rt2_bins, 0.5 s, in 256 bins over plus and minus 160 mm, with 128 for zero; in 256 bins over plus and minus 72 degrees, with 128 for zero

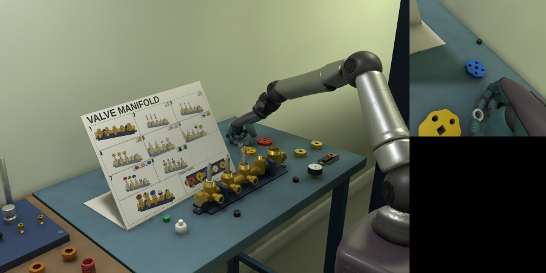R 695 -162 -4, -5 14 -99, 94 34 0, 9, tips 18 29 107, 18 61 108, 6 44 74, -10 40 66, -22 39 60. Base. Camera -229 935 632, 65 -65 -38, -71 -70 -1

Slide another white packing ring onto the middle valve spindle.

0 128 128 130 128 128 128 255 129 132 126 129 125 125 128 128 126 128 128 126 129 129 126 128 128 128
